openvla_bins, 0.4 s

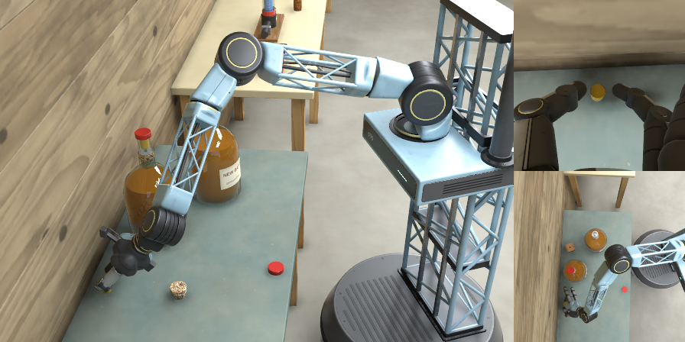R -400 277 1732, -63 52 57, 24 -57 78, 37, tips 0 -31 176, 30 121 160, 0 29 178, -30 122 159. Camera 1254, -3 -82 -57

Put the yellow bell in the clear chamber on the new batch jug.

128 134 132 128 128 128 9 128 138 129 128 128 128 128 121 128 128 128 128
